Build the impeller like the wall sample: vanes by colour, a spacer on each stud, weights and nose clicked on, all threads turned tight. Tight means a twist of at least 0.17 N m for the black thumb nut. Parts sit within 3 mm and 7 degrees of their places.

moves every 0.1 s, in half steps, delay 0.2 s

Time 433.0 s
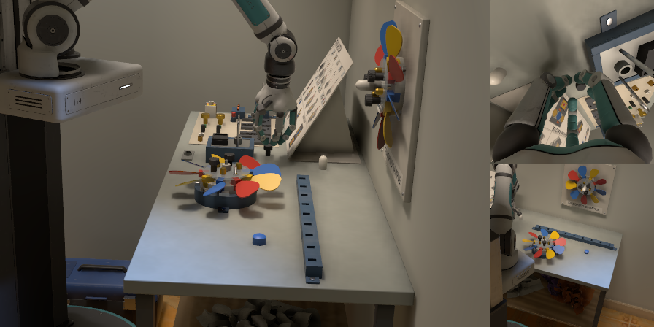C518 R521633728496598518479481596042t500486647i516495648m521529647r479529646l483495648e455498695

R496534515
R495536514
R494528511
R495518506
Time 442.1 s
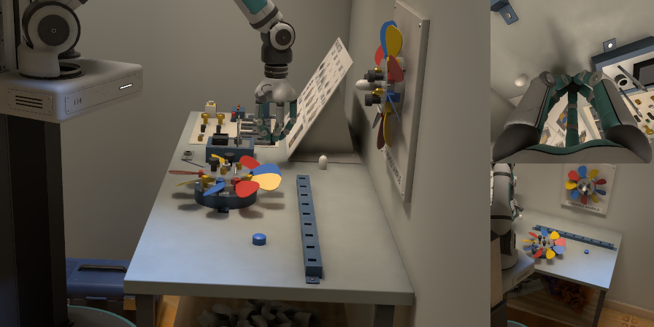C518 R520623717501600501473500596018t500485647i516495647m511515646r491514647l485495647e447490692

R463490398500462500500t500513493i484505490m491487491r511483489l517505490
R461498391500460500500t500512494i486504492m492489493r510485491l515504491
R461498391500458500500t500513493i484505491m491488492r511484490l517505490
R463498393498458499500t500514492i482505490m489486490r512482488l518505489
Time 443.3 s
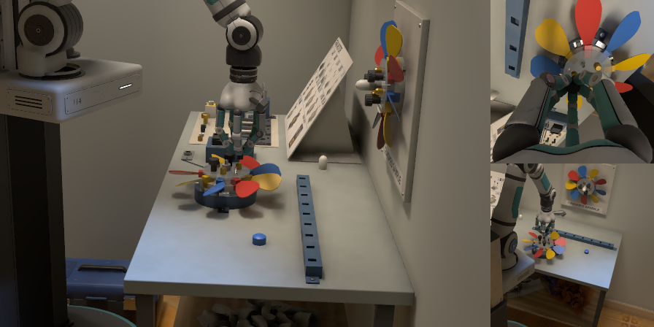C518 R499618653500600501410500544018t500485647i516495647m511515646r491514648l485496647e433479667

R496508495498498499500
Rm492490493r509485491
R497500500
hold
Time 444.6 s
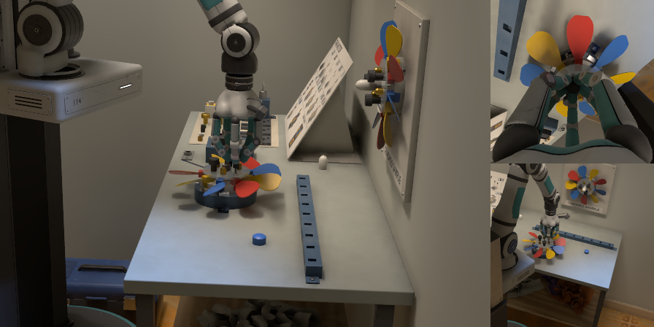C518 R498622651500600500409500541018t500485647i516495647m511515646r490514648l485496647e435481665

R497502500
Rt500512494i485504492m491488492r511484490l516505491
Rt500513493i483505490m490486490r512483488l517505489
Rt500515492i481506489m489485489r513481487l519506488
R497502498498506499500
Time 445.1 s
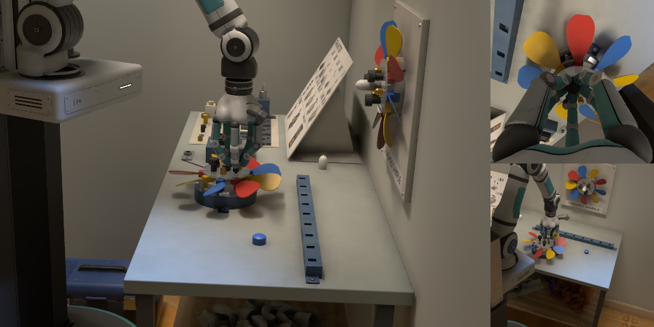C518 R498623651500600500409500541018t500485647i516495647m511515646r491514648l485496647e436481665

R497502498500530500500
R497502498500558500500t500514492
R497502498500582500500
R497502498500598500500
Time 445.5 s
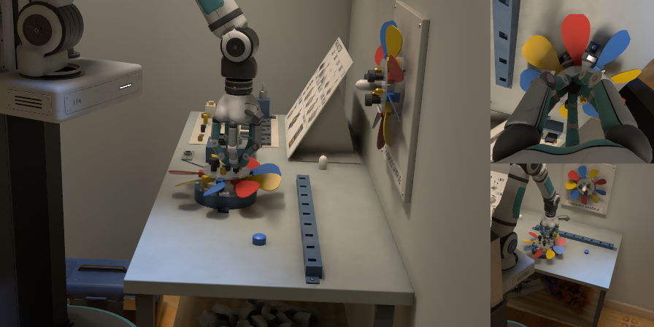C518 R498624651500600500420500560017t500485647i516495647m511514646r491514648l485496647e436481665

R497502498500606500500
R497502498500606500500
R497502498500606500500
R497502498500608500500
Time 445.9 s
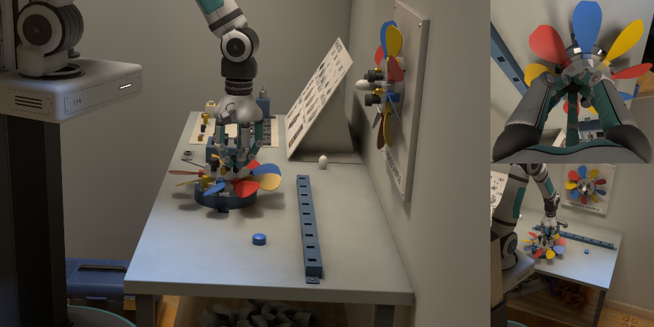C518 R498624650500600500492500600017t500485647i516495647m511514646r491514648l485496647e436481665

R497502498500608500500
R497502498500606500500
R497502498500606500500
R497502498500606500500
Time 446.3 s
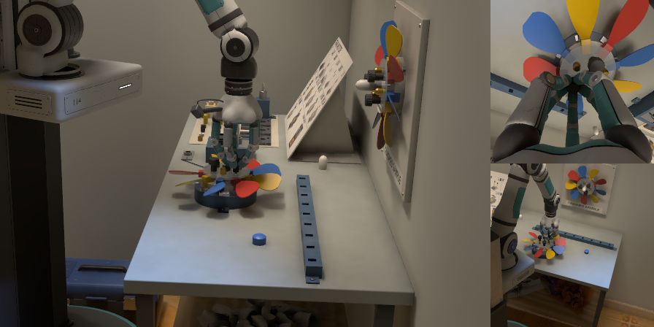C518 R498624650500600500557500582017t500485647i516495647m511514646r491514648l485496647e436481665

R496502499501608498500m487486490r512481487l519504489
R496502499501608498500
R496502499500606500500
R496502499500606500500
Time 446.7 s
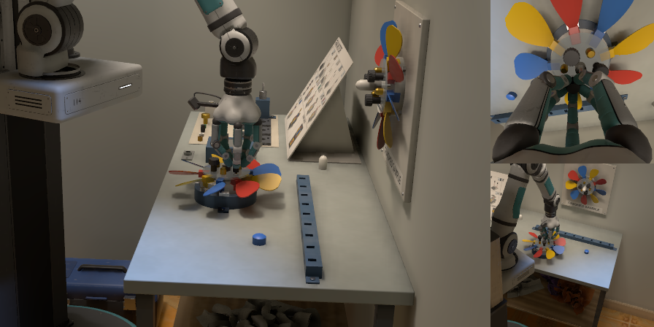C518 R498624650500600500599500517017t500485647i516495647m511515646r491514648l485496647e436481665

R496502499500608500500
R497502500500608500500
R497502500500606500500
R497502500500606500500
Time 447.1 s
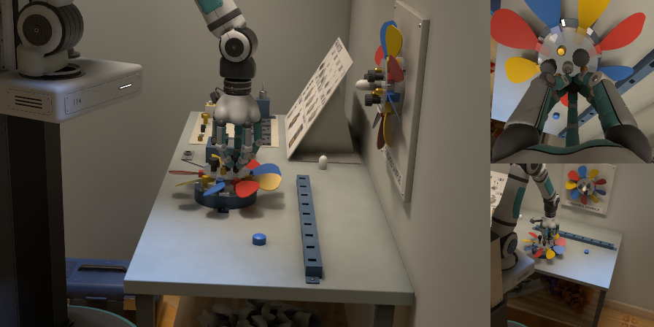C518 R497624651500600499581500442017t500485647i516495647m511515646r491514648l485496647e436481665

R497502500500606500500
R498502499501608498500
R498502499501608498500
R498502499500606500500
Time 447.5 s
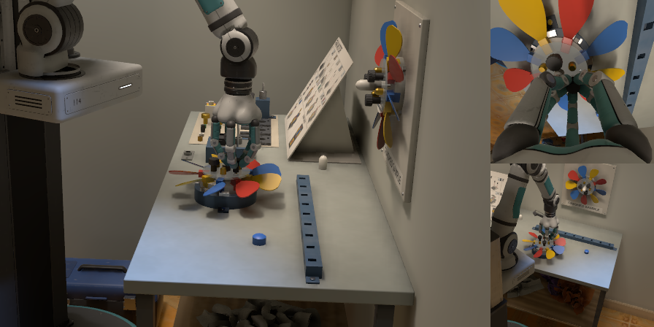C518 R498624651500600500516500401017t500485647i516495647m511514646r491514648l485495647e436481665

R498502499500606500500
R498502499500608500500
R498502499500608500500
R498502499500606500500
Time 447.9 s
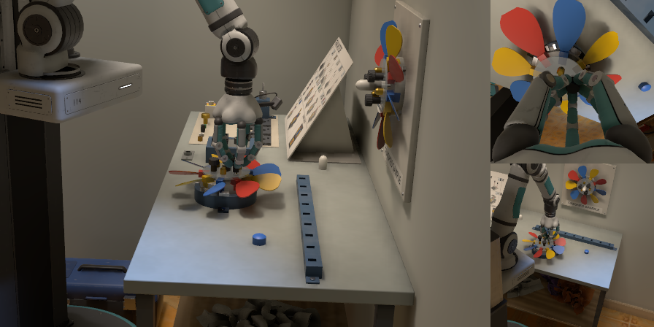C518 R498624651500600500441500419017t500485647i516495647m511514646r491514648l485495647e436481665

R498502499500606500500
R498502499500596500500
R498502499498582499500
R498502499498554499500
